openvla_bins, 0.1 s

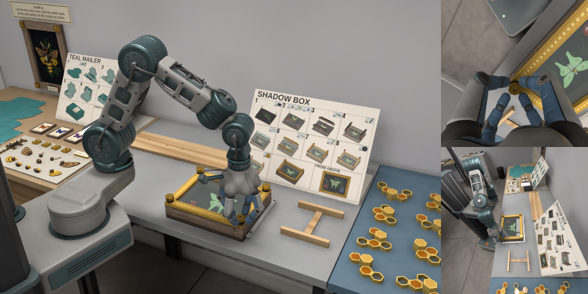R 54 187 1235, 4 87 48, 55 -42 72, 32, tips 0 -25 157, 25 0 157, 0 26 157, -26 0 157. Base. Camera 846, -4 -87 -48

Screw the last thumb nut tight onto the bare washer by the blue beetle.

128 129 128 126 88 107 50 128 128 128 128 128 128 128 128 128 128 128 128 128 128 128
